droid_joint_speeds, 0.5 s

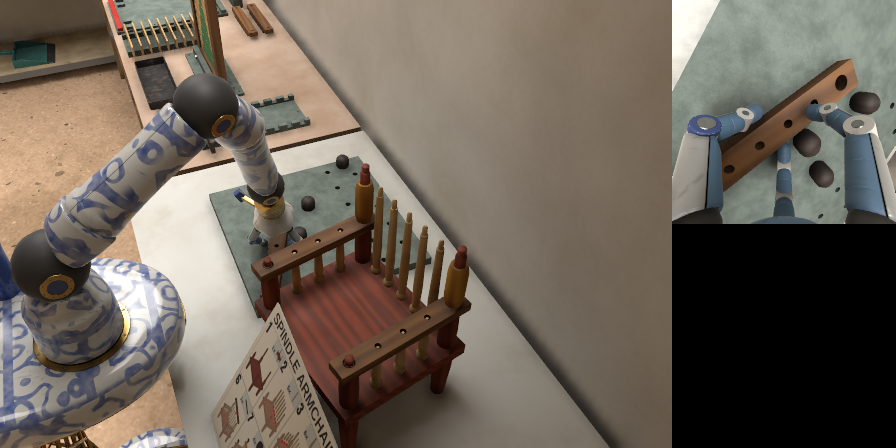R joints -6 50 21 113 20 4 -7, 481 259 48, 15 37 -92, 98 6 19, 56, tips 0 -36 147, 31 18 146, -31 18 146. Torso joints 590. Base. Camera 228 -773 1064, 26 68 -68, 93 -37 -1

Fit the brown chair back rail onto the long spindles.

[0.00, 0.00, 0.00, 0.00, 0.00, 0.00, 0.00, 0.74, 0.000, 0.018, 0.001, -0.014, -0.008, 0.000, 0.013, -0.009, 0.000, 0.000, 0.000, 0.000, 0.000]
